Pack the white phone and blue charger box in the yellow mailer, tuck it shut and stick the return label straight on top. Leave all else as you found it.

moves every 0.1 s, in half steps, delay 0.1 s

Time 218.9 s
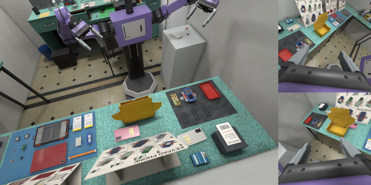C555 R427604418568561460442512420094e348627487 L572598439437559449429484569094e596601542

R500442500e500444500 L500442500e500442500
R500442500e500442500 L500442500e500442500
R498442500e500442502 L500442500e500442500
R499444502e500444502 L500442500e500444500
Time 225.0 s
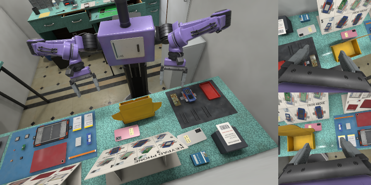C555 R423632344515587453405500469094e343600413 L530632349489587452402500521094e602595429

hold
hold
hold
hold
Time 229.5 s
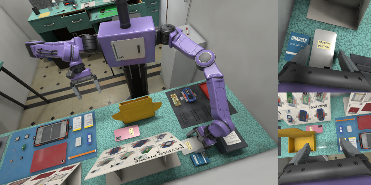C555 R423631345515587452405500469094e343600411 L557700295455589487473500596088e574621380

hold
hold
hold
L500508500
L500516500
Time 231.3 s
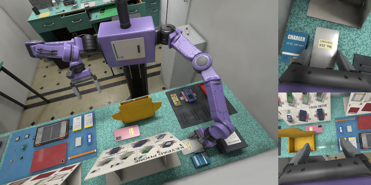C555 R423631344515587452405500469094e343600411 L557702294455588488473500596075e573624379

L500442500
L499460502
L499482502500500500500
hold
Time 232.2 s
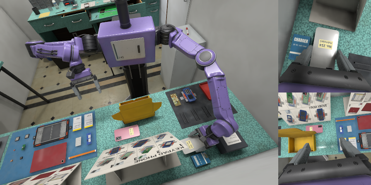C555 R423631344515587452405500469094e343600411 L557695294455588488473500596075e575619380

L503470528
L504444561
L505432600500502500500
L499442628
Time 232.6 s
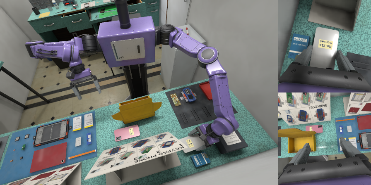C555 R423631344515587453405500469094e343600411 L558691298455589487473500596075e584612387

L494456641
L485466645500502502500
L477472645
L468474645
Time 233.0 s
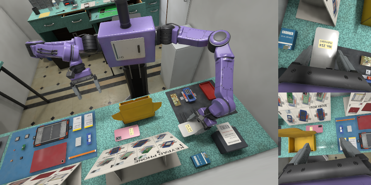C555 R423631344515587453405500469094e343600411 L558684320455589487474501596075e598607407

L460474645
L451474641
L437476634500504502500
L425478627
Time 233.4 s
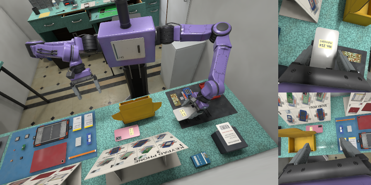C555 R423631345515587453405500469094e343600411 L552680342455588487474501596075e605612428

L410482616
L395484603
L380488584
L369492564
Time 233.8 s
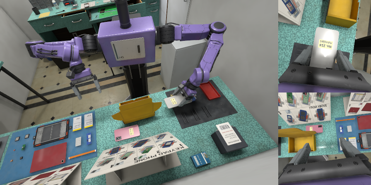C555 R423631345515587453405500469094e343600411 L538677360455588488475501597075e606617438

L361498539
L357502519
L354508499500502502500
L354510483
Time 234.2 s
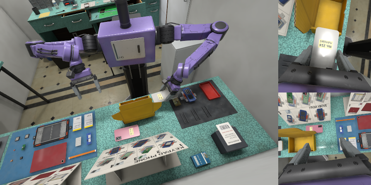C555 R423631345515587452405500469094e343600411 L517677366455589488475501597075e604608422

L355514470500502502500
L357516458
L359520449
L363520444499502502500
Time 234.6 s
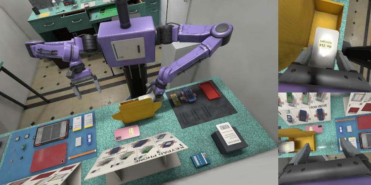C555 R423631344515587452405500469094e343600411 L495680362455589489476500597075e589599395

L383518449
L406514458
L440508473
hold
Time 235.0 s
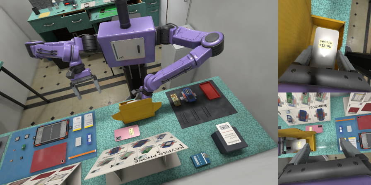C555 R423631344515587452405500469094e343600411 L478683354455589489477500597075e575600381

hold
hold
L500500498
hold
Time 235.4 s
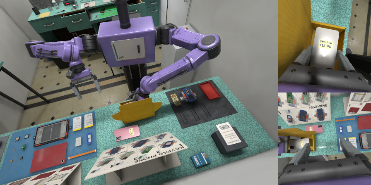C555 R423631344515587452405500469094e343600411 L475683353454588489477500597075e574600381

L500518500
L500548502
L500578502
L499598502
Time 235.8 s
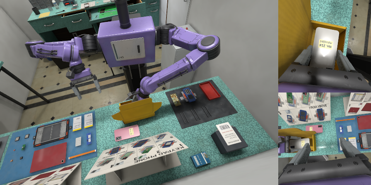C555 R423631345515587452405500469094e343600411 L475687353455588489477500597075e572603379

L499590502
L500568502
L500540502
L500520502
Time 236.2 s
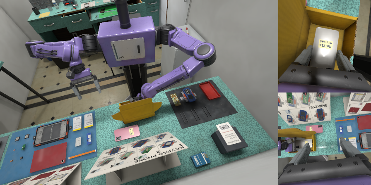C555 R423631344515587452405500469094e343600411 L475701353455588489477500597075e570609377

L500508500500500500510
L500502500500500500509
hold
hold
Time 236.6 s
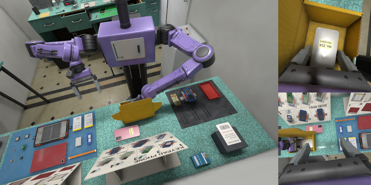C555 R423631344515587452405500469094e343600411 L475702353454588489477500597084e569610376

L500486500
L500462500
L507430503
L519402510
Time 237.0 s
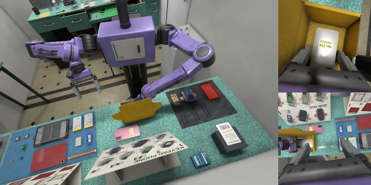C555 R423631344515587452405500469094e343600411 L475699353454588489477500597084e571607377

L544398522
L579414539
L610436548500498500500
L630456554500496500500
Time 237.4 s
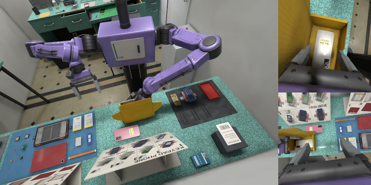C555 R423631344516587452405500469094e343600411 L482685356455588488476501597084e582599388

L639466549500494500510
L642472545502492500500
L644476534502490500500
L646478525502488500500
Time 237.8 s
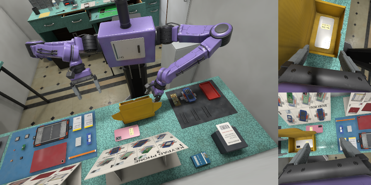C555 R423631344516587452405500469094e343600411 L504679363455588486473501596094e600603413

L647480513502486500500
L648484498500484500500
L647486478500480500500
L644490456500476500500
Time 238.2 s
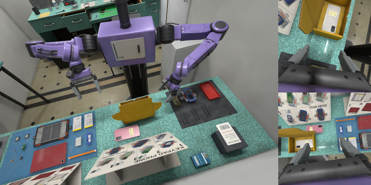C555 R423631345516587452405500469094e343600411 L527675364455588482465502594094e606619440

L634490433500472500500
L623494411500468500500
L608494390500464500500
L591498374498460500500
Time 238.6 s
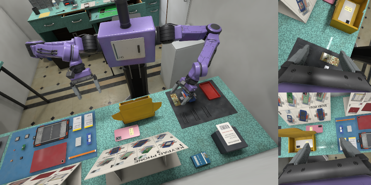C555 R423631345515587452405500469094e343600411 L548674354458587475452501588094e606621443

L574500361498458500500
L558502353496458501500e491420391
L542502346496456501500
L529506343496456501500
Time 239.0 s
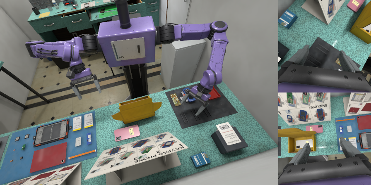C555 R423631344515587452405500469094e343600411 L559674333463587467434501575094e605609427

L516508342496454501500
L508510342494452501500
L503514345494450501500
L498516351494448501500
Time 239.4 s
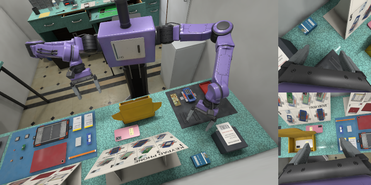C555 R423631344515587452405500469094e343599411 L562675311471586459420501559094e600603411

L495522364494446501500
L494524378494446501500
L495528399494444501500
L499530418494444501500
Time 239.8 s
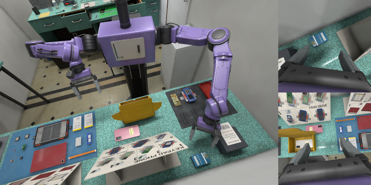C555 R423631344515587452405500469094e343599411 L561678287485585450405501531094e585602390

L503534436494444501500
L507540451494446501500
L510544463496446501500
L510550473496446501500
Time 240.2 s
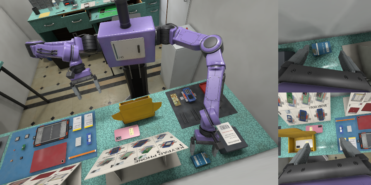C555 R423631344515587452405500469094e343599411 L561683277497584446400501506094e578603383

L511552479496452501500
L511552485496464499500
L507542488498476499500
hold
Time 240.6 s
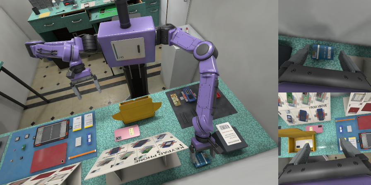C555 R423631344515587452405500469094e343599411 L563692273512583446403500478094e568607376

hold
L500504500
hold
hold
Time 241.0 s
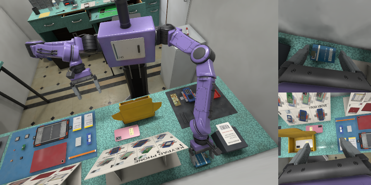C555 R423631344515587452405500469094e343600411 L563694273515583446403500474094e567608375

L500520500
L500538502500502500500
L500548502
L500542502
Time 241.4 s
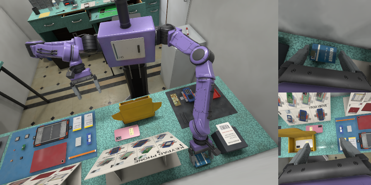C555 R423631344515587452405500469094e343600411 L564698273514583446403500475094e567611375

L500528502
hold
L500504500
hold
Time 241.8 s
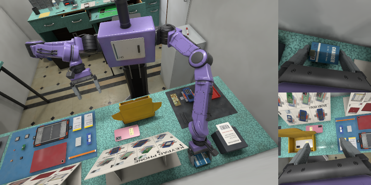C555 R423631344515587452405500469094e343600411 L564702273514583446403500475094e566613374

L500500500498500500460
L500500500500500502460
L500500500500500500460
L500500500500500500490
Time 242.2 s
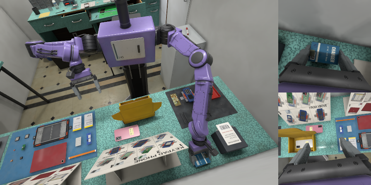C555 R423631344515587452405500469094e343600411 L564702273514583446403500475084e566613374

L500494500500500500490
L500468500500500500490
L500442500
L500442500
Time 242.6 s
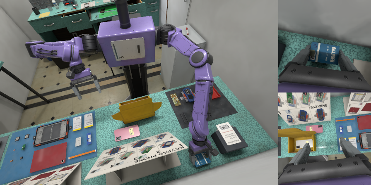C555 R423631344515587453405500469094e343600411 L564698273514583446403500475084e567611375

hold
hold
hold
L500498500
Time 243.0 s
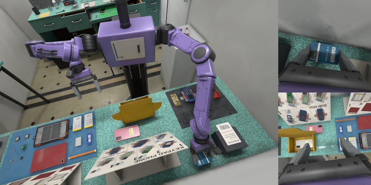C555 R423631344515587452405500469094e343600411 L564694273514583446403500475084e568608376

hold
hold
hold
hold
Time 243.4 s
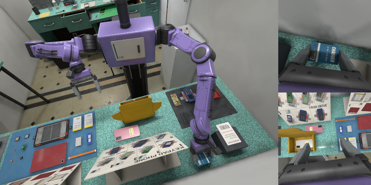C555 R423631344515587452405500469094e343600411 L564694273514583446403500475084e568608376

R514510489500484498460 L495458512
R526520479497468497460 L486418528
R535528473497456495471 L475386549
R537530473497450495500 L465380568e534392556
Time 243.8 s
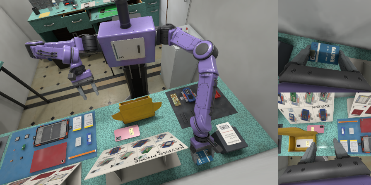C555 R426633342522586454410501457047e343600410 L562685276514583446403500475084e571600379

R537528473496448493500 L455384578500502502500e529394561
R537528473496446493500 L448390584e523402564
R537526475496446493500 L445400589
R536526477496448493500 L438404593502500500500
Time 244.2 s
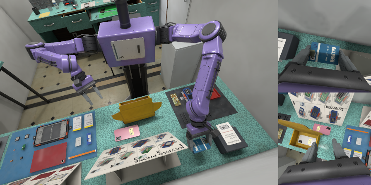C555 R431637338535585460423502436047e344601408 L556669287513582445403499476084e575587386

R534524480496448493500 L434410594
R532524480496448493500 L428412597
R533526482496448493500 L424418598
R533526482496448493500 L421422599
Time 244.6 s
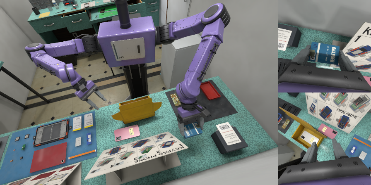C555 R437642334549582472447503415047e346601403 L544653303513582445403499476084e577573399

R533526484496448493500 L416428598
R531526484496448493500 L414432598
R532528486496448493500 L410438599
R532528486496448493500 L406444600
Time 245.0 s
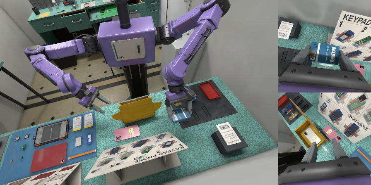C555 R442646332558580487473503404047e349601396 L531642318513582445403499476084e575565407

R532528488497448495500 L403452601
R531528491497448495500 L400460600
R529530493497448495500 L396472600e469474507
R528528497496450493500 L394486599e471484488
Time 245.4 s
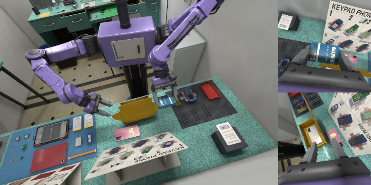C555 R447651330562578503502502400047e354602388 L516635334514582445403500476084e571559412

R525526500496458493500 L391504596e464492469
R521522503497468495500 L390524590
R513516503 L396550580
R507508503500490498500 L401576568500502502500
